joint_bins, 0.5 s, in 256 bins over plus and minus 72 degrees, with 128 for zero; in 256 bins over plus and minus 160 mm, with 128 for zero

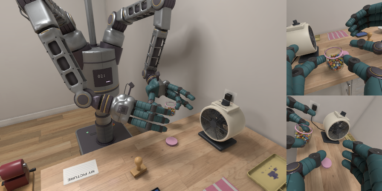R joints 12 66 2 88 95 48 -99, 874 54 133, 48 83 -30, 83 -32 45, 51, tips 0 -41 232, 37 39 234, 0 39 234, -37 39 234. L joints 6 65 -13 123 -20 -85 70, 780 176 107, 95 -19 -24, -23 -96 -14, 51, tips 0 42 231, 37 -125 232, 0 -37 233, -37 -124 232. Torso joints 265. Camera 1380 -327 567, -78 44 -45, 49 87 0

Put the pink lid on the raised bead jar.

125 142 128 114 129 127 128 66 128 128 128 128 128 128 128 128 128 128 128 128 129 128 126 128 124 127 129 47 128 128 128 128 128 128 128 128 128 128 128 128 128
